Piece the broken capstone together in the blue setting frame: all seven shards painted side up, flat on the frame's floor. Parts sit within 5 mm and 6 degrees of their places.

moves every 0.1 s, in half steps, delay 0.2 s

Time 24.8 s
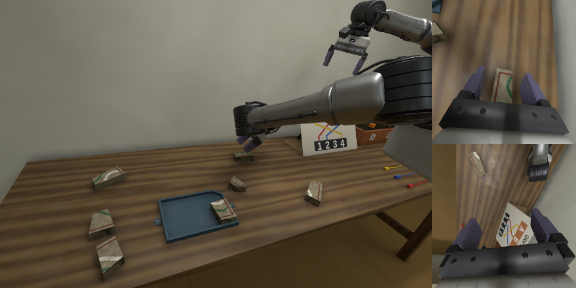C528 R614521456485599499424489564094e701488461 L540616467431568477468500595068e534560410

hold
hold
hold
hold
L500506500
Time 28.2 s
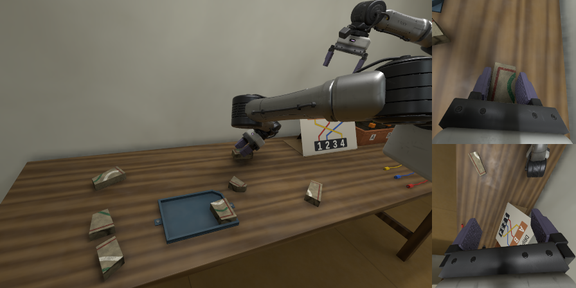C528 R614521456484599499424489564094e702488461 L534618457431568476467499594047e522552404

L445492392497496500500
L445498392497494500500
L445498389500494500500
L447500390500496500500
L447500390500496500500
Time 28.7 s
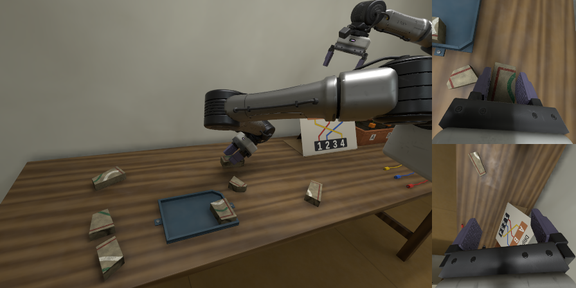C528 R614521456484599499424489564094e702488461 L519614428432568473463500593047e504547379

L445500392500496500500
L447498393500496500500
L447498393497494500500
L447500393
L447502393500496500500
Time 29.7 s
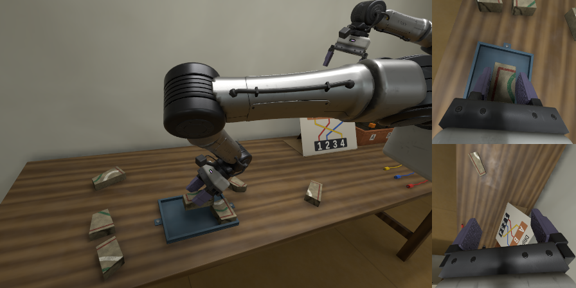C528 R614521456484599499424489564094e702488461 L490616368434568468456500590047e493525331

L483504468
L492502488
hold
hold
hold
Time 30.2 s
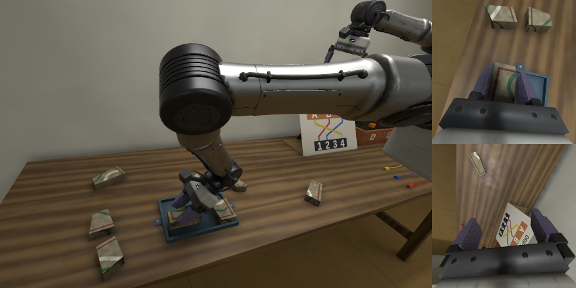C528 R614521456485599499424489564094e702488461 L484617357435568467455500589047e494521326

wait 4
L500500500
L501502501
L501508501
L500514500
L500520500
L500522500
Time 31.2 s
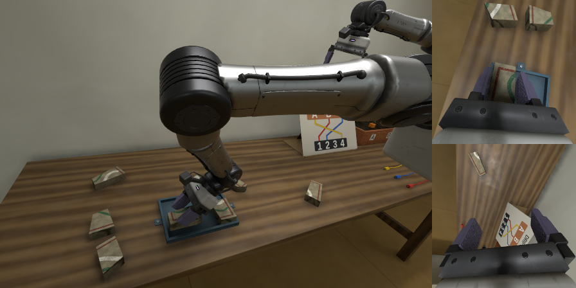C528 R614521456485599499424489564094e702488461 L484619357435568467455500589047e494522327

L500520500
L497518497
L498516496
L498512496
L498506496
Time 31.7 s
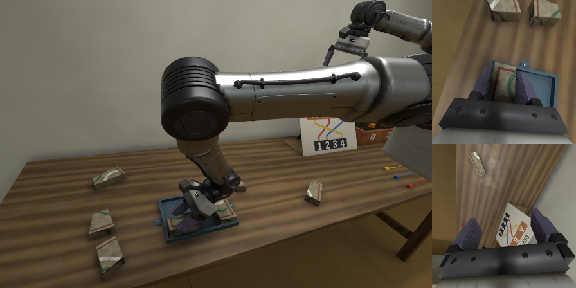C528 R614521456485599499424489564094e702488461 L484625357435568467455500589047e494526330

hold
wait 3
L500500500500500500516
hold
hold
hold
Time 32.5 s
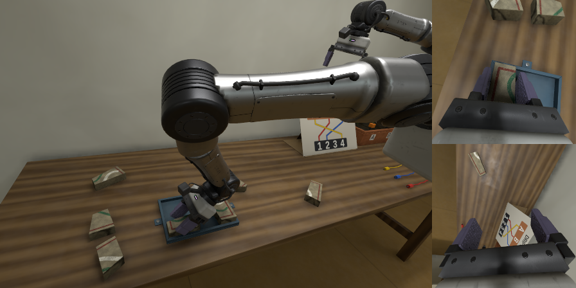C528 R614521456485599499424489564094e702488461 L484626356435568467455500589047e494526331

hold
hold
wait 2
L500490500
L497478500
L487466499
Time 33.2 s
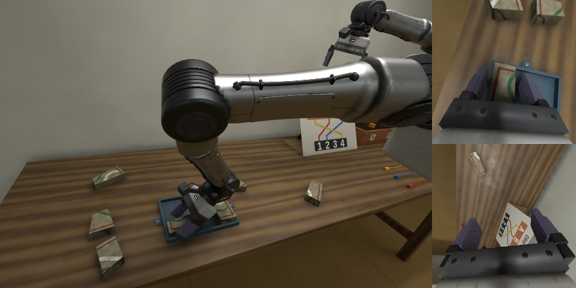C528 R614521456485599499424489564094e702488461 L484626356435568467455500589063e494526330

L474456498500498500500
L449452496500496500500
L423456494500494500500
L403470492500492500500
L394484491500490500500
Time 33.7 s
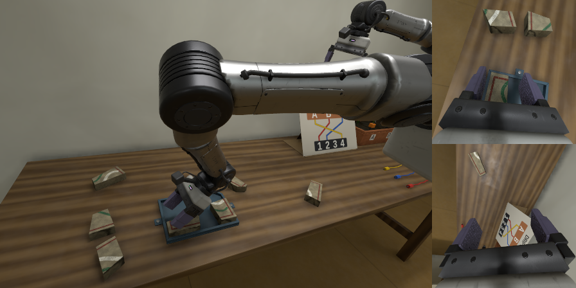C528 R614521456485599499424489564094e702488461 L473614355436568465453500588063e495517323

L389496490500490500500
L388504491501490501500
L391510491501490501500
L395514492500492500500
L408516493499494501500
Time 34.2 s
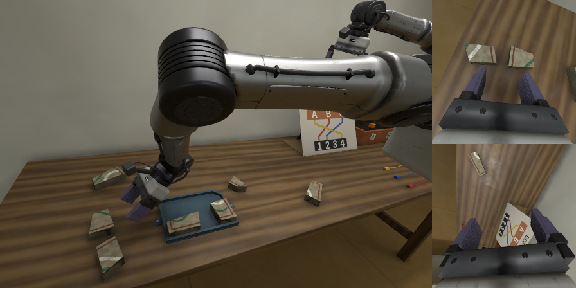C528 R614521456485599499424489564094e702488461 L446613353439568460445500583063e494518325

L426514494499494501500
L455512496
L479510499
L494506500
hold
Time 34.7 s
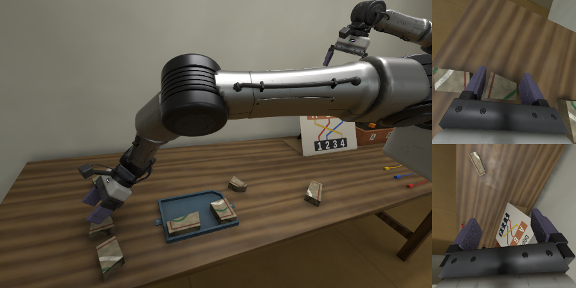C528 R614521456485599499424489564094e702488461 L426616351441568456441500580063e493526332

L500502500
hold
hold
L500500500
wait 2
L500504500500498500528
L500510500
L500516500
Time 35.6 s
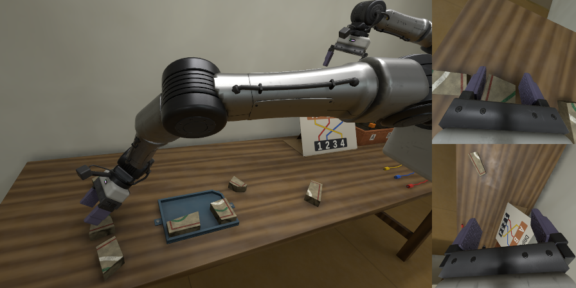C528 R614521456485599499424489564094e702488461 L425617351441568456441500580063e493526333

L501520499
L501524499
L499526499
L500526500
L500522500
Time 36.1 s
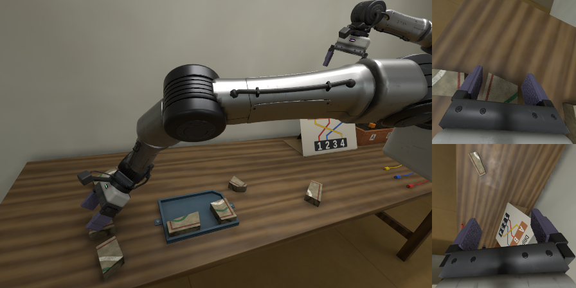C528 R614521456485599499424489564094e702488461 L425622351441568456440500580084e493531336

L500516500
L500510500
hold
hold
hold
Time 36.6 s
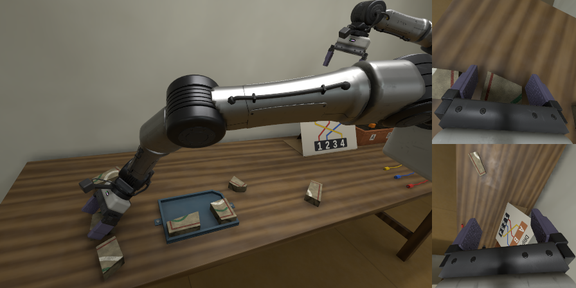C528 R614521456485599499424489564094e702488461 L425627351441568456440500580091e494534338

hold
hold
L500500500500500500460
L500500500500500500460
L500500500500500500460
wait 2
L500500500500500500460
L500500500500500500460
L500500500500500500490
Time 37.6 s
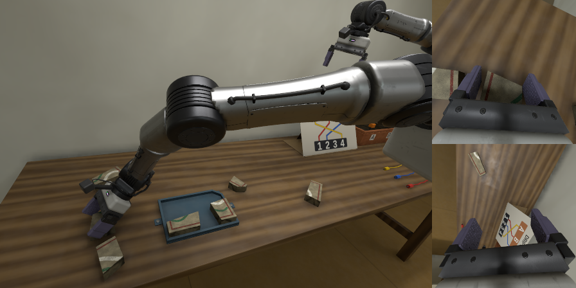C528 R614521456485599499424489564094e702488461 L425627351441568456440500580072e494534338

L501496501500500500490
L504486501500500500490
L514472502
L533458506500502500500
L560454512500504500500
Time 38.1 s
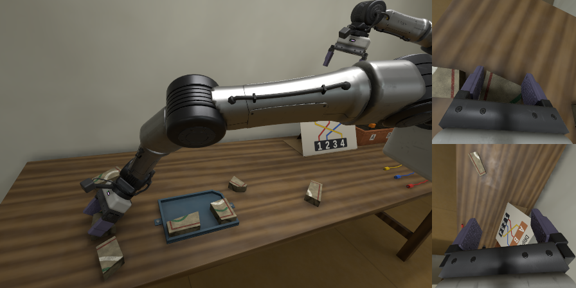C528 R614521456485599499424489564094e702488461 L426625351441568456440500580071e493531335

L584456515500504500500
L600466519500506500500
L607480520500506500500
L608492519500506500500
L608498519500506500500
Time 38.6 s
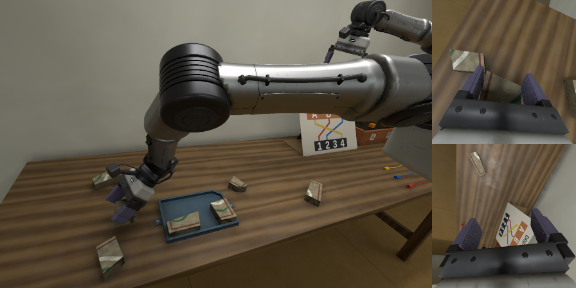C528 R614521456485599499424489564094e702488461 L447614355439568459444500583071e494519326

L608502522501506499500
L608504522499506499500
L610506520499506499500
L610508520500506500500
L600510519500506500500
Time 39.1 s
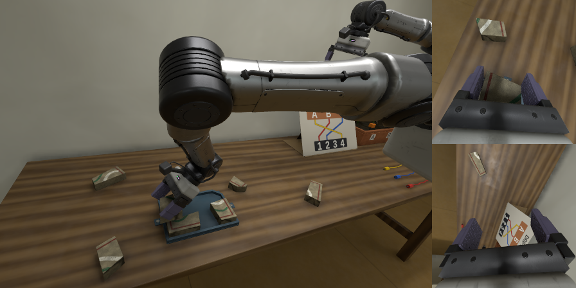C528 R614521456485599499424489564094e702488461 L480614361436568463450500587071e494521327

L583510517
L560508512500502500500
L533506506500502500500
L514504502
hold
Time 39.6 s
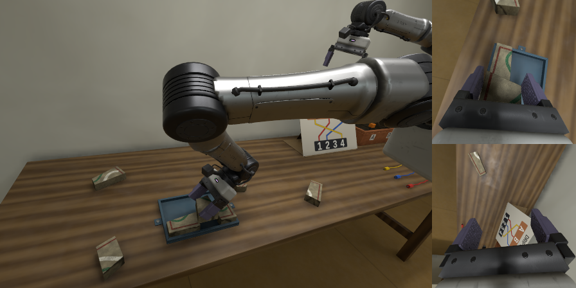C528 R614521456485599499424489564094e702488461 L499617365435568466453499588071e494529333

hold
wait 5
L500500500
L500502500500502500500
L500508500
L499514501
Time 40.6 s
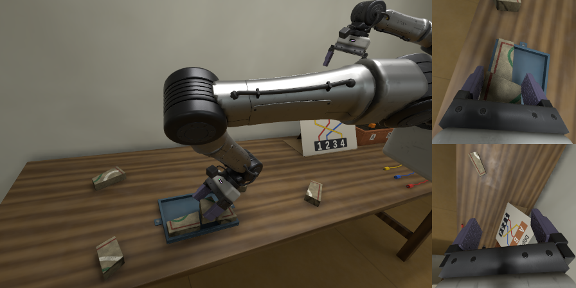C528 R614521456485599499424489564094e702488461 L500617365435568466454500589071e494530334

L497520506
L495522512e501514520
L497522509
L500518503
L501516496
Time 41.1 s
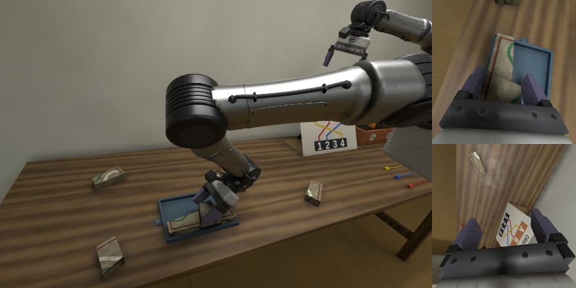C528 R614521456485599499424489564094e702488461 L499623367434568466454499589071e494533337

L500514497
hold
L500500500
hold
hold
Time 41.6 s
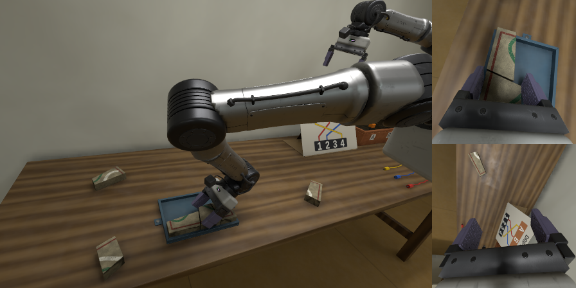C528 R614521456485599499424489564094e702488461 L500626366435568466454500589071e494535338

hold
L500500500500500500510
L500500500500500500507
hold
hold
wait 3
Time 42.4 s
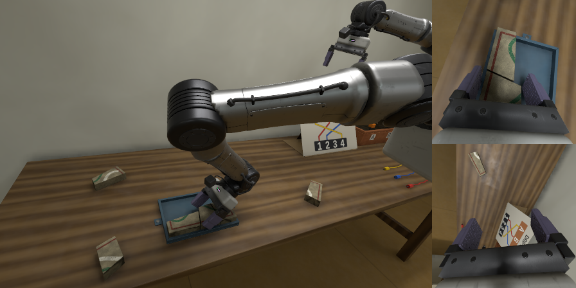C528 R614521456485599499424489564094e702488461 L500626366435568466454500589078e494535338

hold
L500490500
L500476500
L500460500
L500450500
L499444499
L499442499
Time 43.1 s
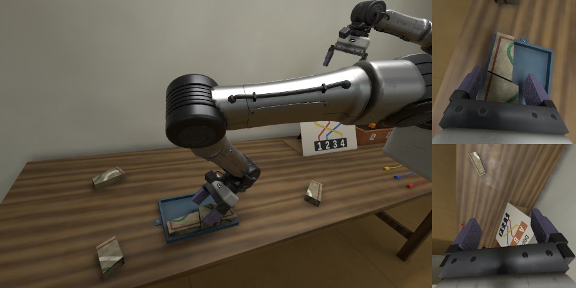C528 R614521456485599499424489564094e702488461 L500619366435568466454499589078e493530335

L500450500
L500464500
L500480500
hold
L500498500
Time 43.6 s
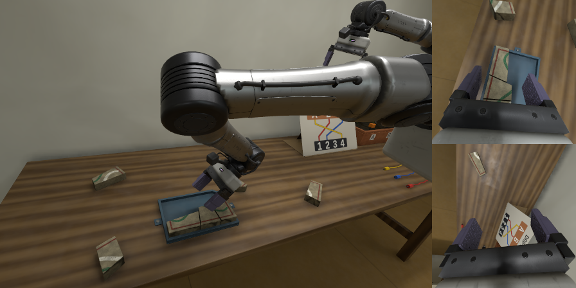C528 R614521456485599499424489564094e702488461 L500606366435568466454500589078e493523330

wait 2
B500501500
B499508500
B496521500
B494536499
B492548499
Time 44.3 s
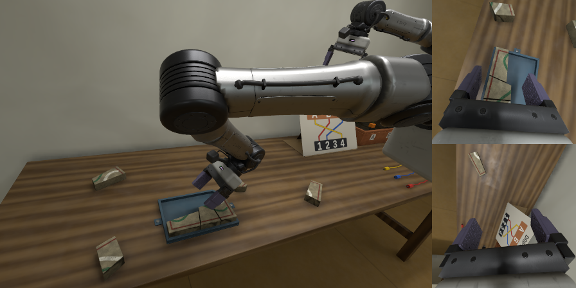C528 R612521455485599499424489564094e698488460 L498606366435568466454500589078e490523328

B490554500
B490556500
B491554499
B492548499
B494537499
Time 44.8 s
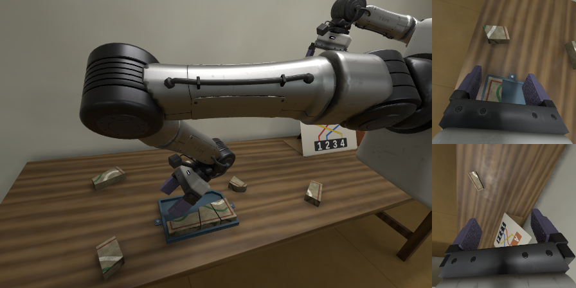C528 R586521444485599498424489564094e671488448 L472606354434568466454500589078e463523317

B496522500
B498508500
hold
hold
hold
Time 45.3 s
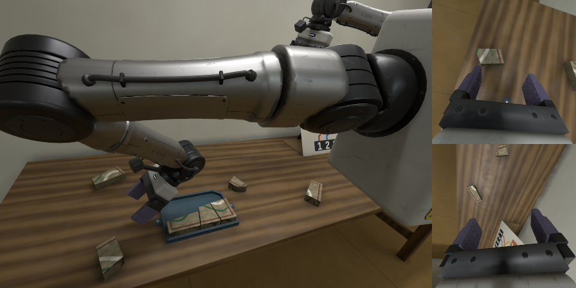C528 R573521439485599499424489564094e661488444 L459606349434568467454500589078e452523313

hold
hold
hold
L499500499501504499491
L496500496503512494500
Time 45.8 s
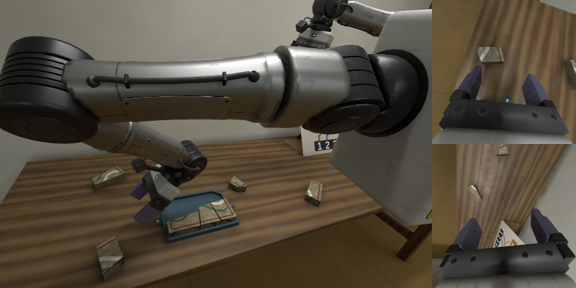C528 R574521439485599499424489564094e661488444 L459606349434568467454500589078e453523313

L488502492507528484500
L481506488508544474500
L475510480507560463500
L474514478506572456500
L474522473500576453500
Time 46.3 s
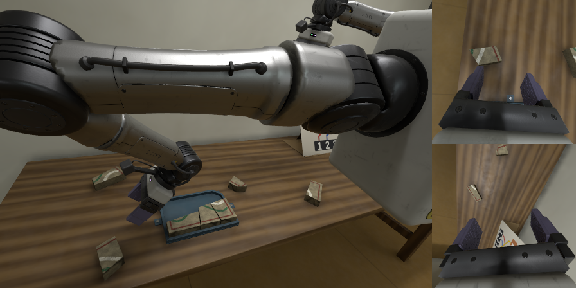C528 R574521439484599499424489564094e661488444 L456607347439578486479501598069e455510302

L475528471493578452500
L479524475490566461500
L484518479489552471500
L487518479486546476500
L485518481487542479500
